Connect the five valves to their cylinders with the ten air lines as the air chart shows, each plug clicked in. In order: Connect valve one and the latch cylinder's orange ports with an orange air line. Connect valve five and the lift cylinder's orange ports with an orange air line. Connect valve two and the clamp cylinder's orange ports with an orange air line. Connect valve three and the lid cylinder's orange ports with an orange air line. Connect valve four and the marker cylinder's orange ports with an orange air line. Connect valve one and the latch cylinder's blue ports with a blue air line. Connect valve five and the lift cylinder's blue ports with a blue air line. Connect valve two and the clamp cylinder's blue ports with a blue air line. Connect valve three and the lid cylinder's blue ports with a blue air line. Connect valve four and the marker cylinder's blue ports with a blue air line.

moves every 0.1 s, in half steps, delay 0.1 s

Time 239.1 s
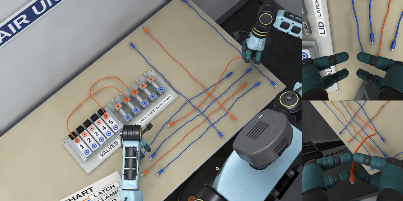C572 R580857407481590460499540591000t519494608i519507609m481511608r481489608e656811388 L466905331502600501567500425013t519515609i519486609m481485609r481515609e469857254

R550594566527454515500
R543584558526458513500
R536574551525466511500
R525554536520474507500
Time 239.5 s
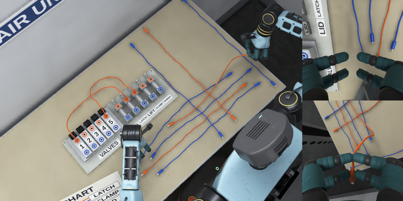C572 R589873418483593467472527592000t519494608i519507609m481511608r481489608e656811387 L466905331502600501567500425013t519515609i519486609m481485609r481515609e469857254

R517538525516484504500
R507520512510490501500
hold
hold
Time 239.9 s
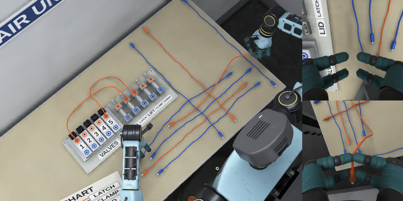C572 R593881424483595473460518590000t519494608i519507609m481511608r481489608e656811387 L466905331502600501567500425013t519515609i519486609m481485609r481515609e469857254

hold
R501498497
hold
L505500501
L517504509500502500500
